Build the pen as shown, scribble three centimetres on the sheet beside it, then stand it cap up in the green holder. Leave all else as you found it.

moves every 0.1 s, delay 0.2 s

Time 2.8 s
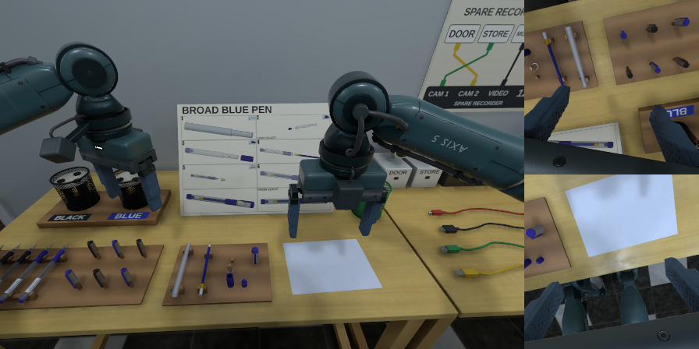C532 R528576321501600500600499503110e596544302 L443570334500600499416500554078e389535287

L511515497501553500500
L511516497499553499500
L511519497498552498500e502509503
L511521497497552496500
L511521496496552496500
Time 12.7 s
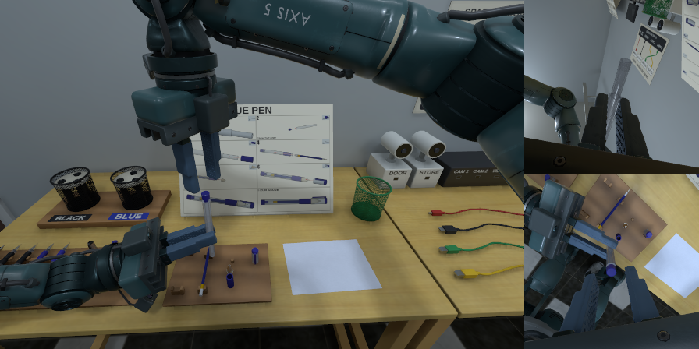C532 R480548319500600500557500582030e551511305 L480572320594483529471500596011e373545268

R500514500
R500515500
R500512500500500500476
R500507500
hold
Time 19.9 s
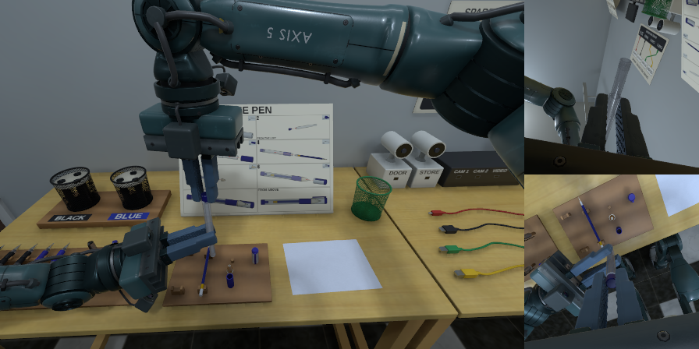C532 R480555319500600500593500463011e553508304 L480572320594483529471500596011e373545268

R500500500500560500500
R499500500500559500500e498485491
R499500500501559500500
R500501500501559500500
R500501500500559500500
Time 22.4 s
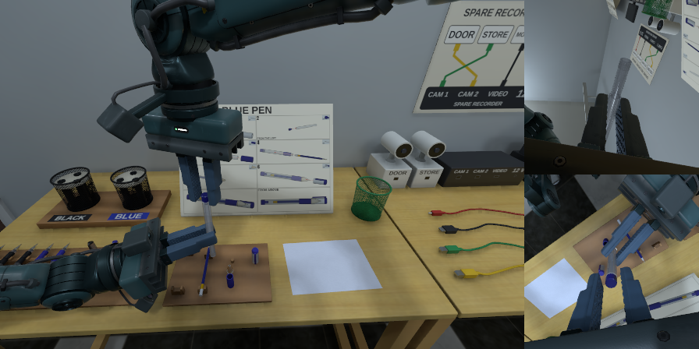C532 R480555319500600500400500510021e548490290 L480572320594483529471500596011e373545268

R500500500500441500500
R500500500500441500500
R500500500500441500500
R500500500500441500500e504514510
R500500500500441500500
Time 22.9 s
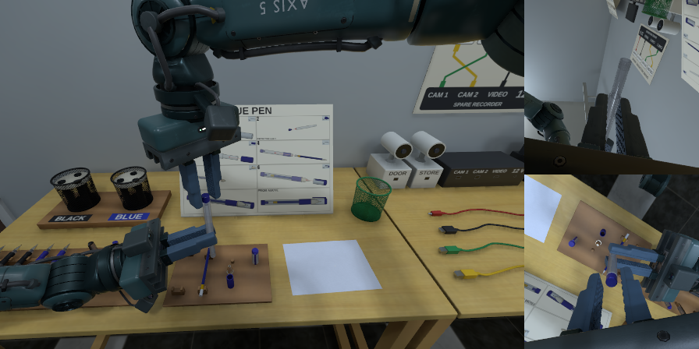C532 R480555319500600500448500414021e551499298 L480573320594483529471500596011e373545268

R500500500500441500500
R500500500500441500500
R500500500500441500500e501512507
R500500500500441500500
R500500500501441500500
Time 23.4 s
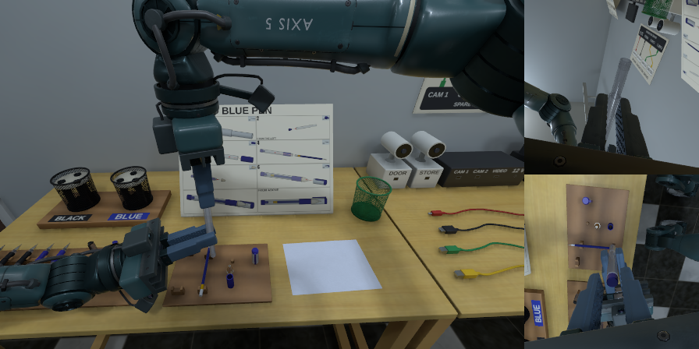C532 R480555319500600500555500416021e553506303 L480572320594483529471500596011e373545268

R501500500501441500500
R500500500500441500500e499510505
R500500500500441499500
R500500500500441499500
R500500500500445500479
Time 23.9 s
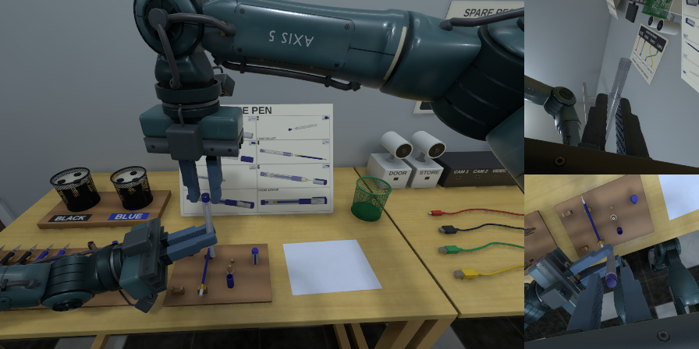C532 R480555319500600500599500513021e552512306 L480572320594483529471500596011e373545268

R500500500500466500500
R500501500500488500500
R500500500
R500500500500504500500
R500500500500525500500
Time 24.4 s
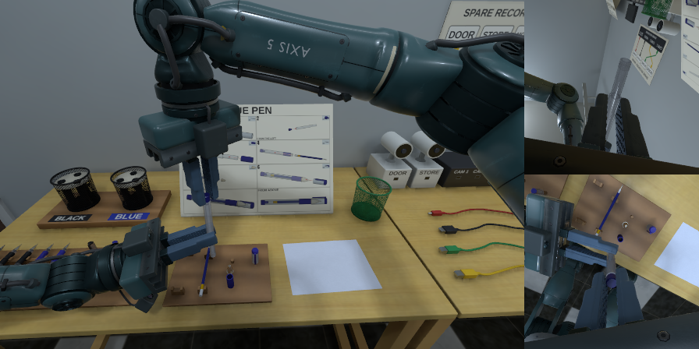C532 R480555319500600500571500570011e552516307 L480572320594483529471500596011e373545268

R500500500500548500500e501488495
R500500500500557500500
R500500500500559500500
R500500500500559500500
R500500500500559500500
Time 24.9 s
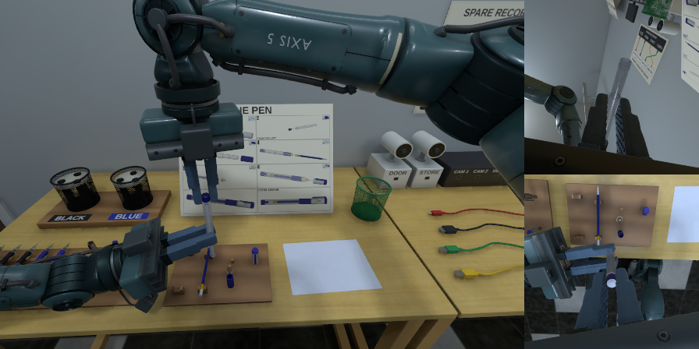C532 R480555319500600500600500507011e553511305 L480572320594483529471500596011e373545268

R500501500500559500500e500486493
R500501500500559500500
R500500500500559500500
R500500500500559500500
R500501500500559500500e498484489
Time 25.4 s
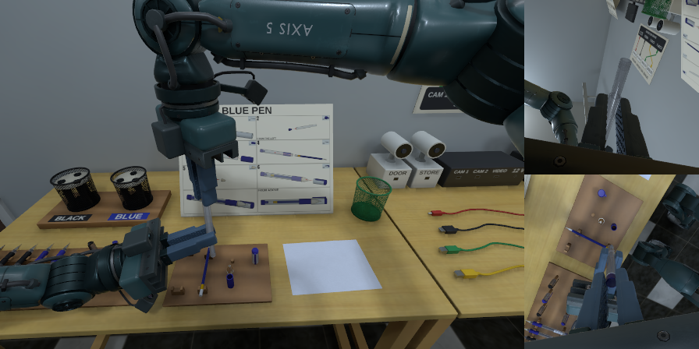C532 R480555319500600500550500413011e553504302 L480572320594483529471500596011e373545268

R499501500501559500500
R499500500501559500500
R500500500500559500500
R500501501500560500500
R500501501500560500500e493484486
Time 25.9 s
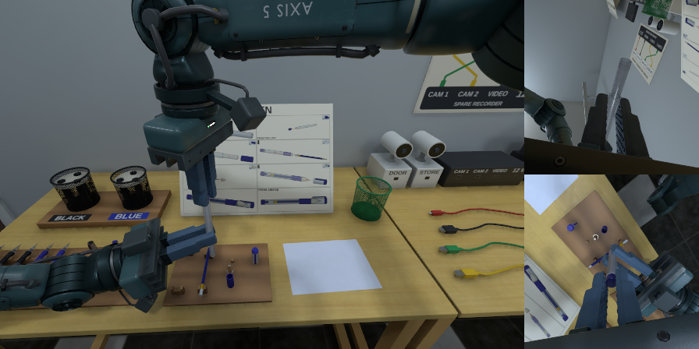C532 R480555319500600500443500418011e551496296 L480572320594483529471500596011e373545268

R500501500500559500500
R500500500500559499500
R500501500500559499500
R500501501500558500500e489485483
R500501500500558500500
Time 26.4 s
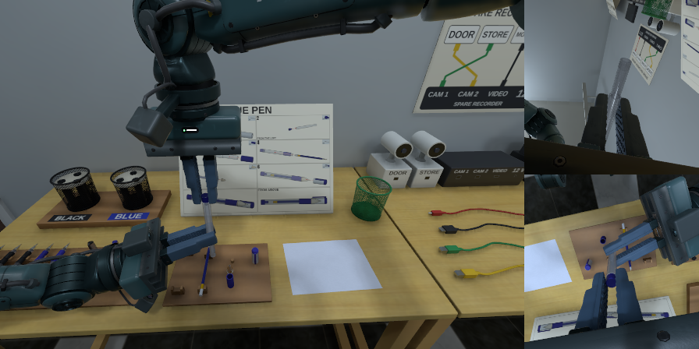C532 R480555319500600500401500517011e547488288 L480572320594483529471500596011e373545268

R500501500500555499510
R500501500500534499500
R500500501501512500500
R500500500
hold
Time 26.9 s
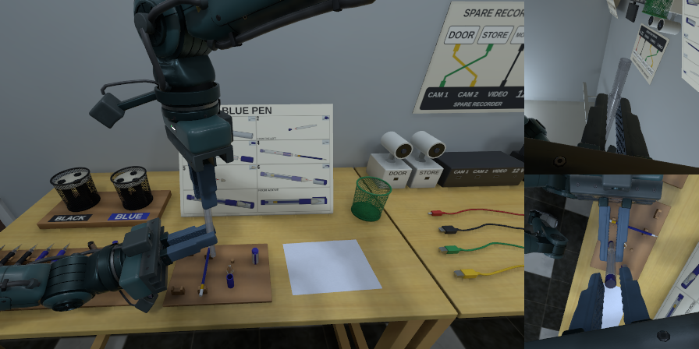C532 R480556319500600500448500586021e543484282 L480572319594483529471500596011e373545268

hold
R500500500500475500500
R500499500500450499500
R500500500500441499500
R500500500500441500500
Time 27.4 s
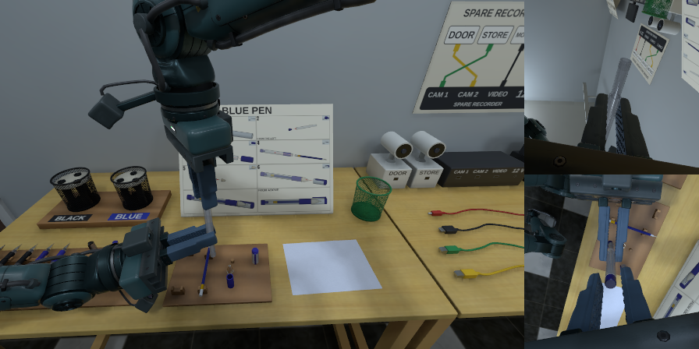C532 R480556319500600500428500570021e545486285 L480572320594483529471500596011e373545268

R501500500500441500500e509513515
R500500500500441500500
R500500500500441500500
R500500501500441500500
R500500500500441500500e504513511
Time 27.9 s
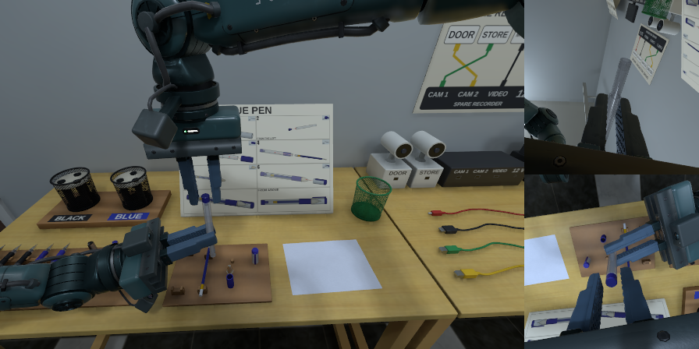C532 R480556319500600500406500466021e550494294 L480572320594483529471500596011e373545268

R500500500500441500500
R500500500500441500500
R500500500500441500500
R500500500500440500500
R500500500500440500500e501511507
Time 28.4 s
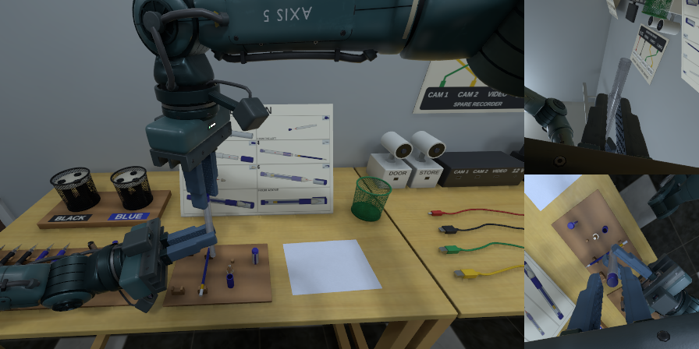C532 R480556319500600500490500400021e552502300 L480572320594483529471500596011e373545268

R500500500500441500500
R500500499501441500500
R500500500501441500500
R500500500500441500500
R500500500500441499500e499511505
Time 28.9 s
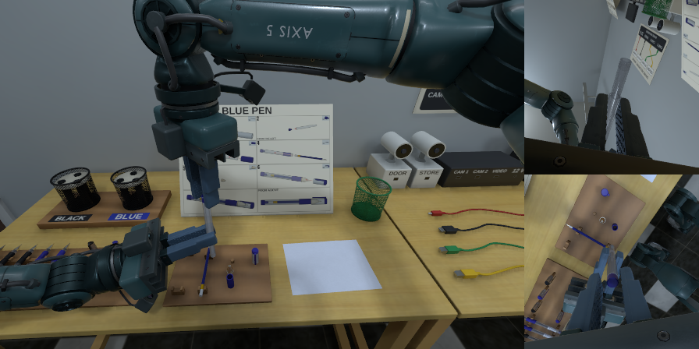C532 R480556319500600501586500449021e553509304 L480572320594483529471500596011e373545268

R500500500500441499500
R500500500500441500500
R500501501500445500479
R500500500500466500500
R500500499500488500500
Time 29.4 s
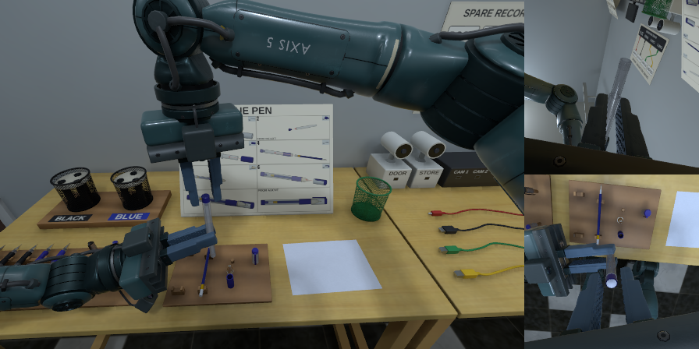C532 R480556319500600500584500554021e552516307 L480572320594483529471500596011e373545268

R500500500
R500500500500504500500
R500500500500525500500e501492497
R500500500500548500500
R500500500500557500500
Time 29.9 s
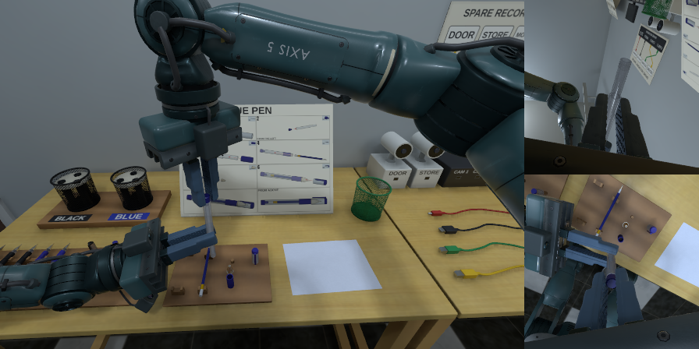C532 R480556319500600500576500565011e552515307 L480572320594483529471500596011e373545268

R500500500500559500500
R500500500500559500500e501487494
R500500500500559500500
R500500500500559500500
R500500500500559500500
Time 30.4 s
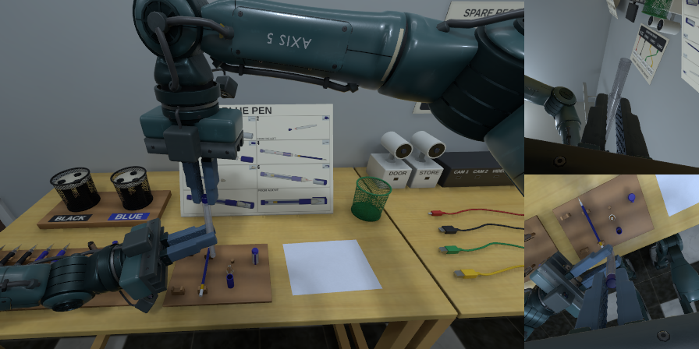C532 R480556319500600500593500463011e553509304 L480572320594483529471500596011e373545268

R500500500500559500500e500485491
R500500500500560500500
R499500500500560500500
R499500500500559500500
R500501500501559500500e497484488
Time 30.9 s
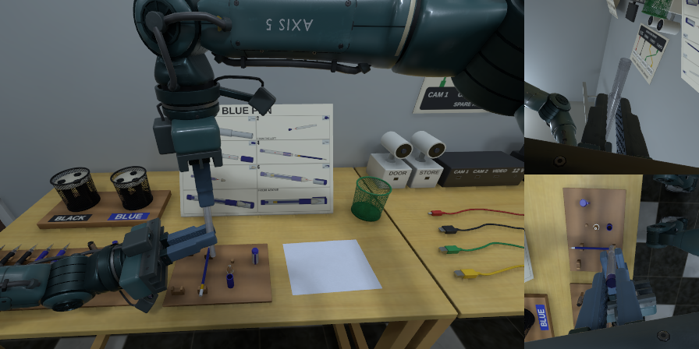C532 R480556319500600499506499400011e552502300 L480572320594483529471500596011e373545268

R500501500501559500500
R500500500500559500500
R500500501500559500500e493484487
R500500501500559500500
R500500500500559499500
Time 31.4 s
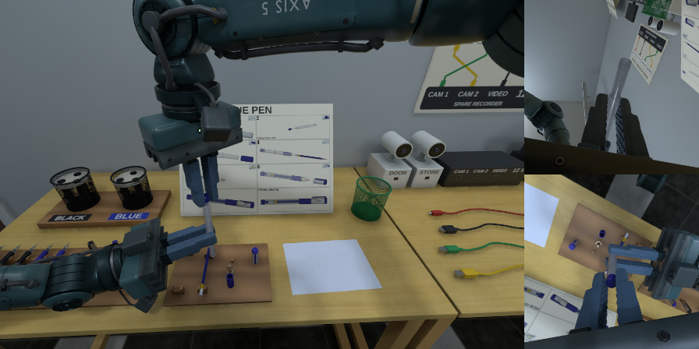C532 R480555319500600500413500451011e550493294 L480572320594483529470500596011e373545268

R500501500500559499500
R500501501500559500500e489485482
R500501500500559500500
R500500500500559499500
R500501500500560499500
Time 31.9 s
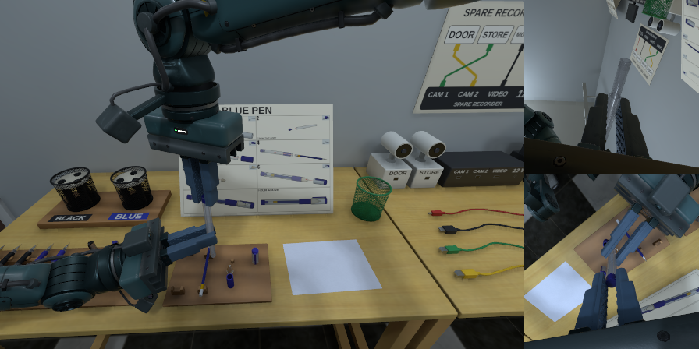C532 R480556319500600500418500557011e545486285 L480572320594483529471500596011e373545268

R500501500500556500500
R500500500500534500500
R499500500500512500500
hold
hold
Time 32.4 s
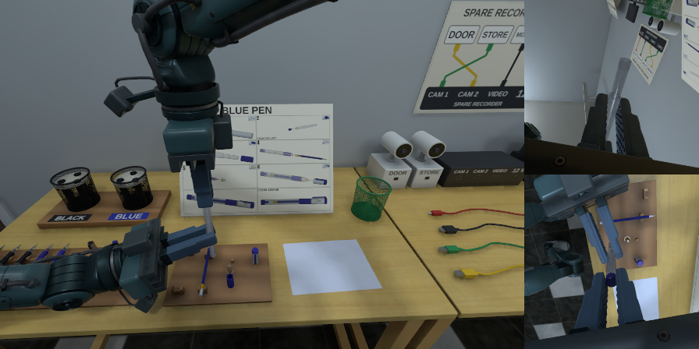C532 R480555319501600500491500600011e540482278 L480572320594483529471500596011e373545268

R500501500500500500513
hold
hold
hold
R500498500
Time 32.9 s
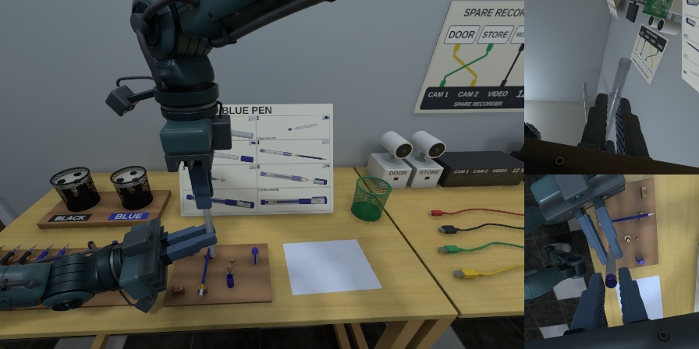C532 R480556319501600500491500600024e539482278 L480572319594483529471500596011e373545268

R500489500e505499500
R500480500500498501500e509500503 L500500500502500501500
R502484501500490500500e509501505 L499499499512500504500
R504491502500481500503e509502506 L498499497524499508500
R508496503500473500500e513504508 L497499495539498513500
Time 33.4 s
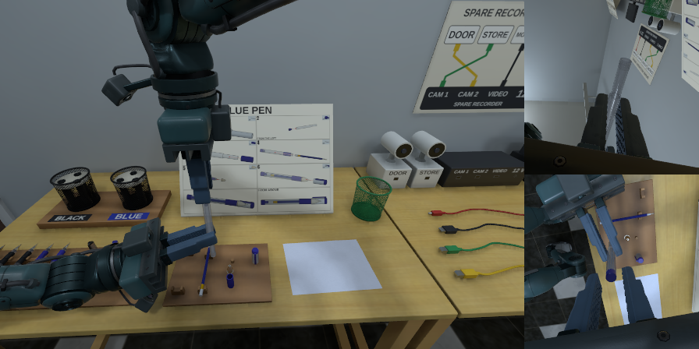C532 R480550319500600500488500599024e542482279 L480572319594483528471496596011e373545268

R513498504500468500500e518505511 L496498494550498518500
R517500506500467500500 L496498494554498519500
R519502506500468500500 L496499494555498519500
R520503507501469500500 L494501495555497519500
R519504507501469500500 L491502496556498518500
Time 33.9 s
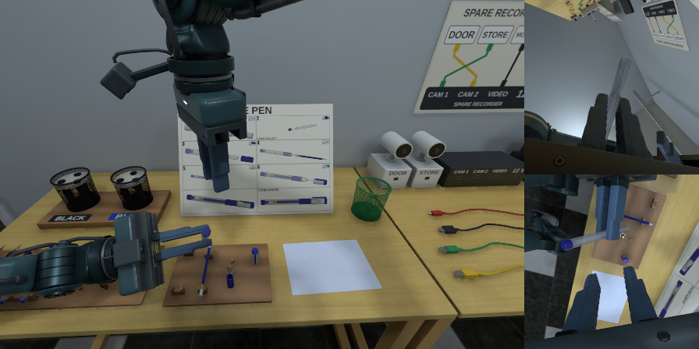C532 R486549321500600500438500579027e552485285 L478571317598492520481420557011e371545263

R515510504500471500500 L485507497555500518500
R509518503500473499500 L478512500555501519500e494500482
R500530500500476499500 L473516501555502519500e495499481
R494540497500479500500 L471518501555503519500
R491545496500481500500 L471518502555503519500
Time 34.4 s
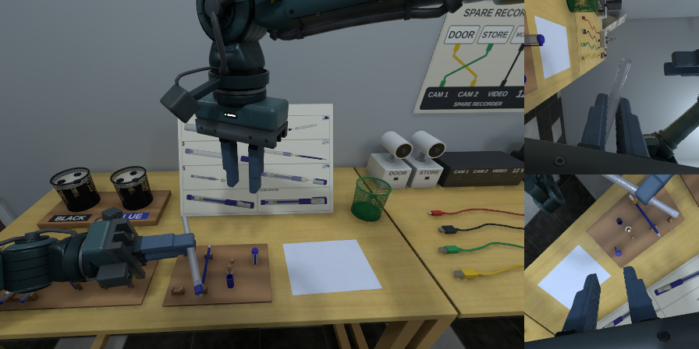C532 R494555324500600500406500535027e560490291 L470575315598507520515411456011e367546253

R490546496500482500500 L472517503553502518500
R490546497500481500500 L477513502544502515500
R491545496500481500500e488519513 L483509501532502511500
R491545496500481500500e486519512 L491505501517501506500
R491543496500482500500
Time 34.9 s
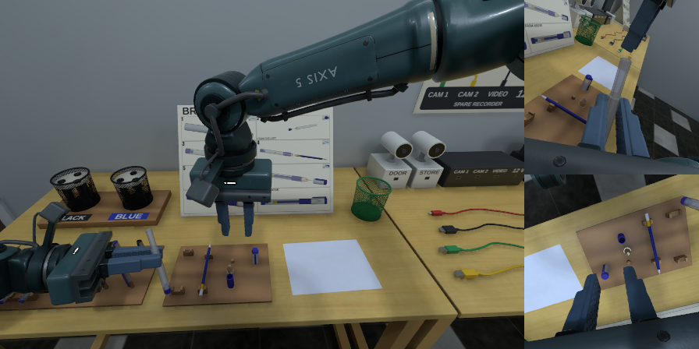C532 R489580322501600500400501498027e555501300 L455584316595517527529490405011e365547242

R492535497500486501500
R494525498501490501500 L500500500500500500500
R497512499501495500500
hold
R501500501500500500500
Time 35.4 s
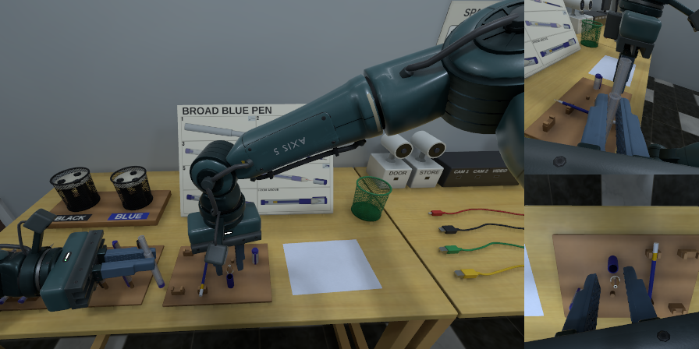C532 R485599320500600500404500471027e549510304 L454584316594517528529500404011e365547242

hold
R500501500
R500508501
R501515501
R501519501
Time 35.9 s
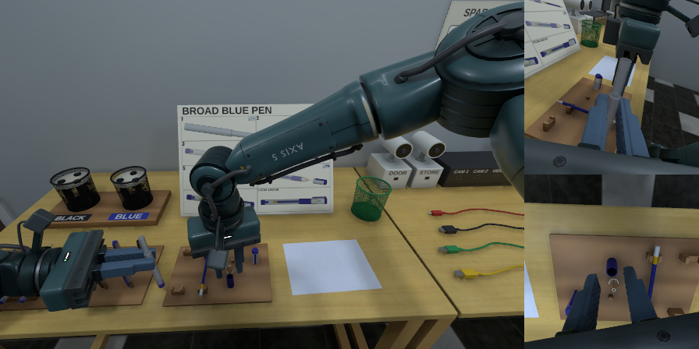C532 R485600320500600500404500471027e549510305 L454584316594517528529500404011e365547242

R500518500
R500511500
hold
hold
R500500500500500500497
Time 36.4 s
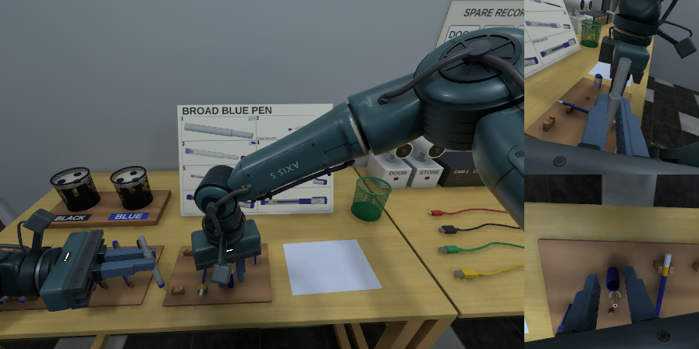C532 R485608320500600500404500471027e548514306 L454584316594517528529500404011e365547242

R500500500500500500496
hold
R500500500500500500497
hold
R500500500500500500497
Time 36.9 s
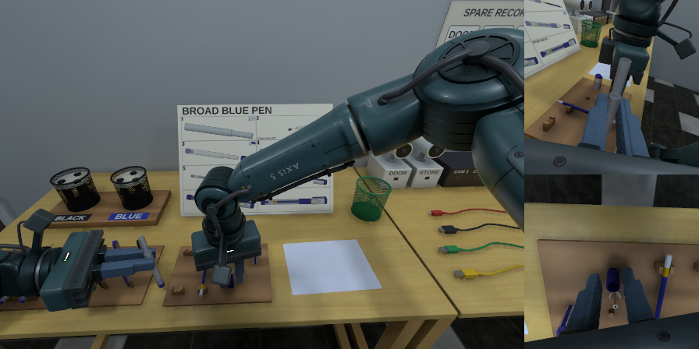C532 R485608320500600500404500471020e548514306 L454584316594517528529500404011e365547242

hold
R500500500500500500497
hold
R500500500500500500497
hold
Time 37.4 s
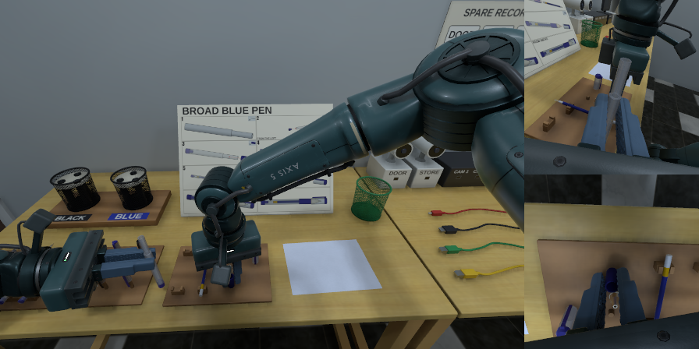C532 R485608320500600500404500471014e548514306 L454584316594517528529500404011e365547242

hold
hold
hold
hold
R500493500
R500483500
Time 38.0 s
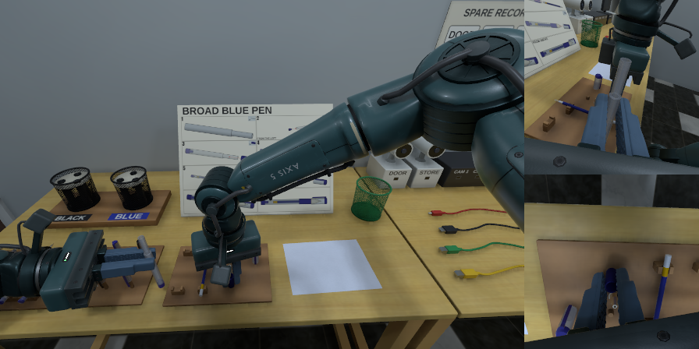C532 R485608320500600500404500471012e548514306 L454584316594517528529500404011e365547242

R500468500
R500456500 L502500500
R499447500 L508500501
R498442500 L517499502
R497443499499500500500 L528499503
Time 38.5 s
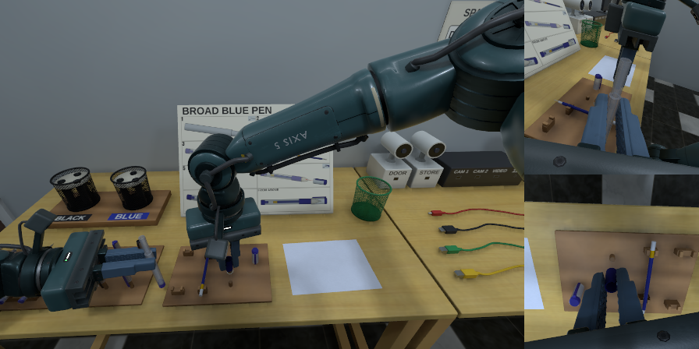C532 R485589321500600501404500471012e552505302 L455584317594517528529500404011e365547243

R495448499 L537500504e506503528
R491465498 L540500505e508503532
R488484497 L538500505e510504532
R491498499 L531500503
R496504500 L521500502
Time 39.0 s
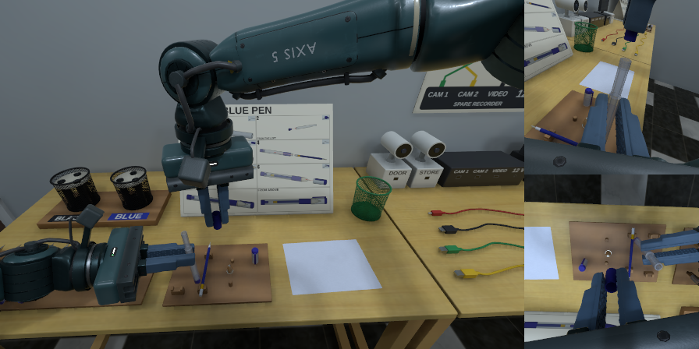C532 R481566320500600500404500471013e552498297 L474584319594517528528500404011e369549258

L511499501
hold
L500500500
R499500500
R500500500500500502500
R500500498498500507500
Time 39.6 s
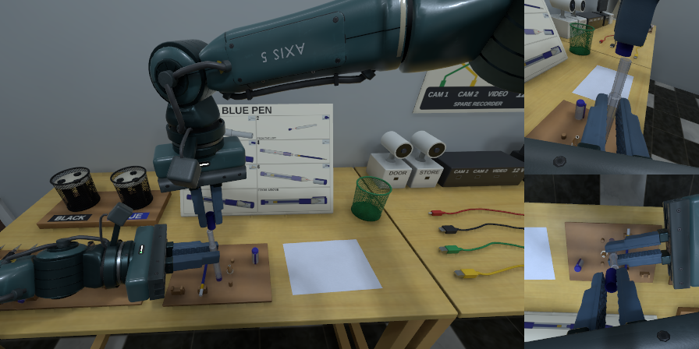C532 R480567320500600500404500471013e550498298 L480584319594518528529500404011e371551262

R501501497497500513500
R501503498497500511500e522503503
R501504499498500506500
R498503499499500503500
R496502499500500500500
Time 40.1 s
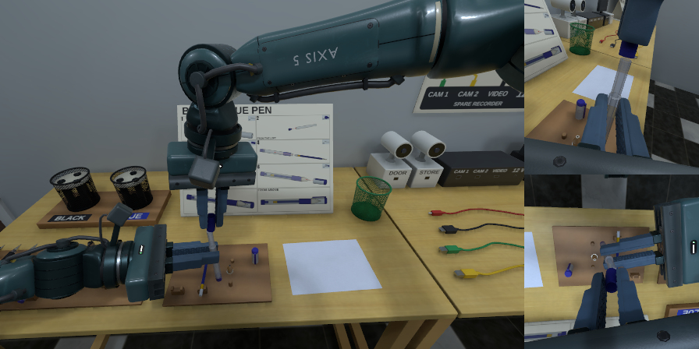C532 R480568319485599496405485471013e559500299 L480584319594518528529500404011e371551262

R496501499502500495500
R498501499503499490500
R499502500504492489500
R500504500504485491500
R501504500502482495500
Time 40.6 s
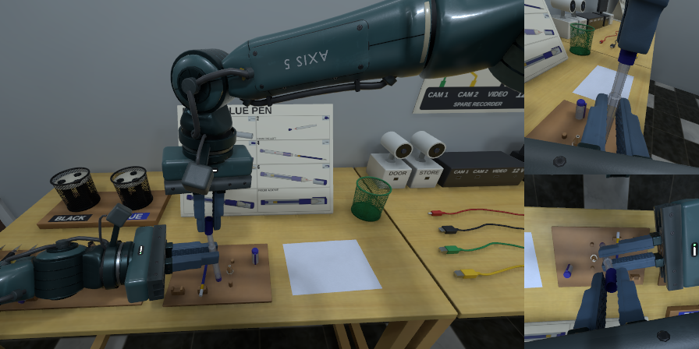C532 R479569319494600499405494469013e552499298 L480584319594517528529500404011e371551262

R501504500501483499500
R501503500500490500500
R500501500
hold
hold
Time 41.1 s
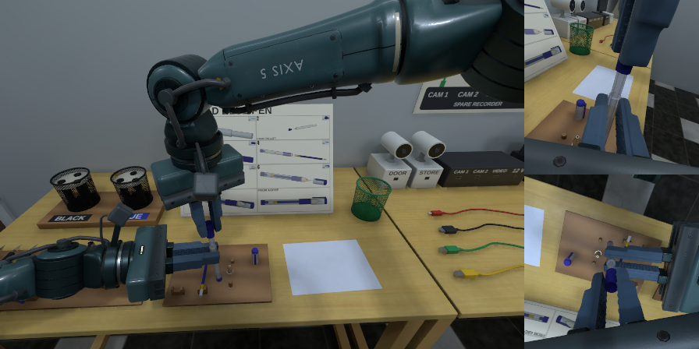C532 R479571319500600501416501446013e550501299 L480584319594518528529500404011e371551262

R500507500500490500500
R500514500500480500500
R500517500500477500500
R500515500500479500500
R500509500500487500500
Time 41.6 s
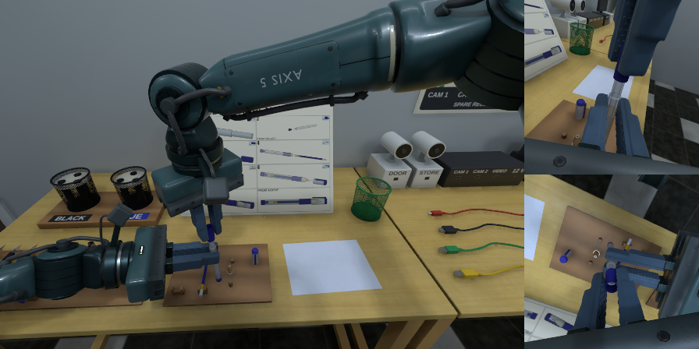C532 R479574319500600501428501431013e551504301 L480585319594518528529500404011e371551262

hold
hold
hold
hold
R500500500500500500511
hold
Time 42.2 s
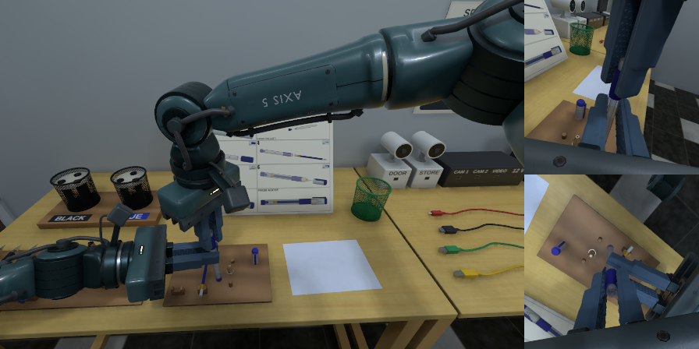C532 R479578319500600501440501420013e551506303 L480584319594517528529500404011e371551262

hold
hold
R500498500
R500490500
R500481500
